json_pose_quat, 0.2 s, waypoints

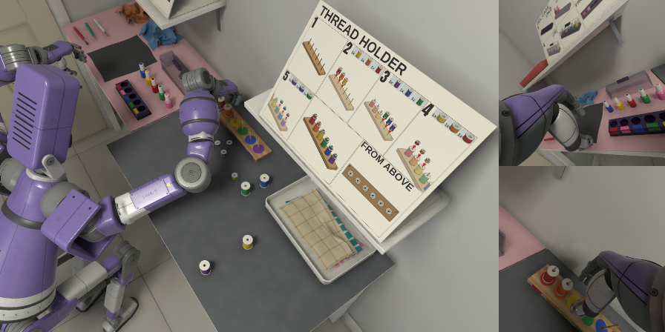R 724 -233 106, 4 -3 -100, 98 -21 4, 44, tips 15 17 124, 21 76 125, 4 76 126, -13 76 122. L 519 245 202, 34 3 -94, -94 -8 -34, 40, tips 15 -19 124, 21 -74 126, 4 -74 125, -13 -74 122. Base. Camera -9 -814 1081, 47 31 -83, 55 -84 0
{"right": {"position": [0.724, -0.233, 0.106], "rotation": [0.021, 0.778, 0.628, 0.006], "gripper": 0.044, "thumb": [0.015, 0.017, 0.124], "index": [0.021, 0.076, 0.125], "middle": [0.004, 0.076, 0.126], "ring": [-0.013, 0.076, 0.122]}, "left": {"position": [0.519, 0.245, 0.202], "rotation": [0.129, -0.727, 0.664, -0.118], "gripper": 0.040, "thumb": [0.015, -0.019, 0.124], "index": [0.021, -0.074, 0.126], "middle": [0.004, -0.074, 0.125], "ring": [-0.013, -0.074, 0.122]}, "base": [0.000, 0.000, 0.000]}

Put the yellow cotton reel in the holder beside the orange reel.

{"right": {"position": [0.696, -0.246, 0.108], "rotation": [0.019, 0.778, 0.628, 0.005], "thumb": [0.015, 0.018, 0.124]}, "left": {"thumb": [0.015, -0.020, 0.124], "index": [0.021, -0.073, 0.125]}}
